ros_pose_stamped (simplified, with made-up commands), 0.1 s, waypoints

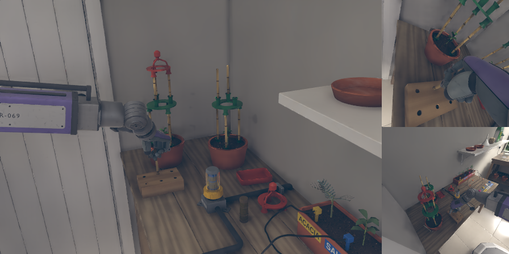R 612 -109 98, 0 0 -100, 87 50 0, 0, tips 25 64 95, 21 92 122, 5 32 99, -8 27 81, -18 28 72. Base. Camera 71 -1038 639, 56 74 -37, 79 -62 -5
pose: {position: {x: 0.6123, y: -0.1088, z: 0.0980}, orientation: {x: 0.501, y: 0.865, z: -0.002, w: 0.001}}
gripper: {position: 0.0000}
thumb: {thumb_x: 0.0253, thumb_y: 0.0637, thumb_z: 0.0952}
index: {index_x: 0.0210, index_y: 0.0921, index_z: 0.1222}
middle: {middle_x: 0.0046, middle_y: 0.0325, middle_z: 0.0991}
ring: {ring_x: -0.0081, ring_y: 0.0266, ring_z: 0.0805}
little: {little_x: -0.0175, little_y: 0.0285, little_z: 0.0718}
base: {forward: 0.0000, left: 0.0000, turn_left: 0.000}

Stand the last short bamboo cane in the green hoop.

pose: {position: {x: 0.6131, y: -0.1088, z: 0.1599}, orientation: {x: 0.502, y: 0.865, z: -0.002, w: -0.003}}
thumb: {thumb_x: 0.0243, thumb_y: 0.0638, thumb_z: 0.0956}
index: {index_x: 0.0210, index_y: 0.0921, index_z: 0.1226}
middle: {middle_x: 0.0057, middle_y: 0.0327, middle_z: 0.0995}
ring: {ring_x: -0.0081, ring_y: 0.0263, ring_z: 0.0796}
little: {little_x: -0.0174, little_y: 0.0287, little_z: 0.0723}
base: {forward: 0.0006, left: 0.0005, turn_left: 0.000}
